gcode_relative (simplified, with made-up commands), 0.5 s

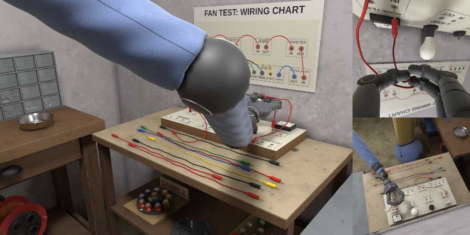R 1009 -475 170, 99 17 2, -17 99 0, 0, tips 0 -14 159, 15 2 160, -15 3 160. Base. Camera -93 -909 496, 75 58 -32, 60 -80 -4

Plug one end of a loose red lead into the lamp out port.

G91 G1 X0.5 Y2.2 Z-0.8
